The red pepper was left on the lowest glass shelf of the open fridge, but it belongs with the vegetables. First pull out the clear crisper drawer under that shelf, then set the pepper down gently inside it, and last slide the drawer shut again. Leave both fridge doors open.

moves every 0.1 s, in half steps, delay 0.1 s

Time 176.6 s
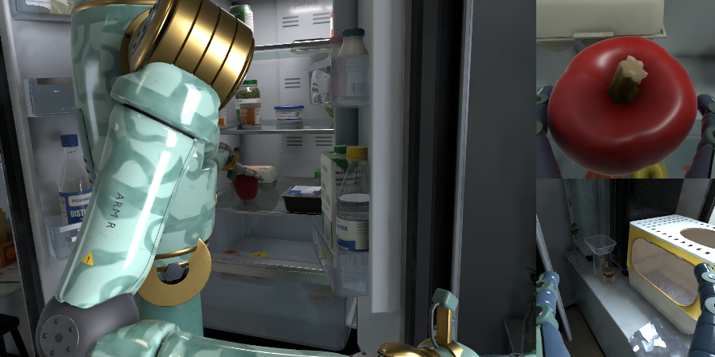C512 R552562342584507554554488417083t500450596i500549597e456552336 L481566563534556575591500459083t500548596i500453597e453545469

Lt500499500i500501500
Lt500500501i500513503
L498498498t500493503i500526502
Lt500486504i500530501
Lt500484504i500525501
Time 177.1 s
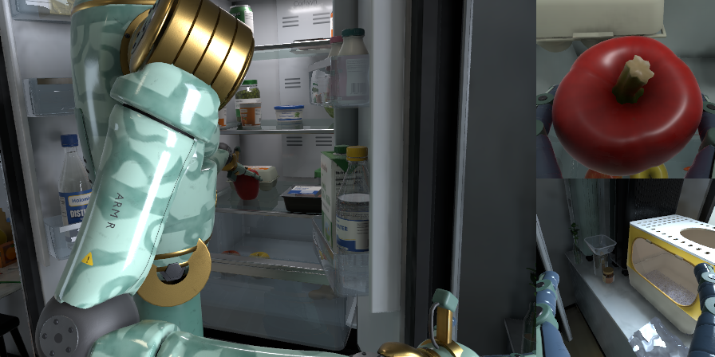C512 R552562342584507554554488417083t500450596i500549597e456552336 L480565563534556575591500458077t500547596i500459598e453545469

Lt500479504i500528498
L500498496
L499490492t500482504i500529498
L498482486500502500500t500484503
L497480472500506500500
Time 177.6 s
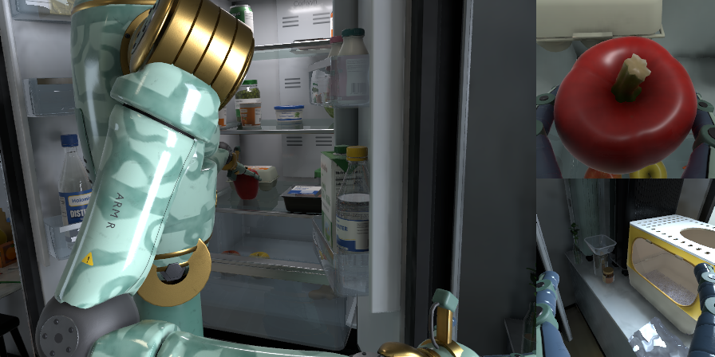C512 R552562342584507554554488417083t500450596i500549597e456552336 L481564562534556575591500458074t500543598i500459597e453546469

L497486456500508500500
L500492442500512500500
L500496430500516500500
L499498416500520500500
L500500403500522500500
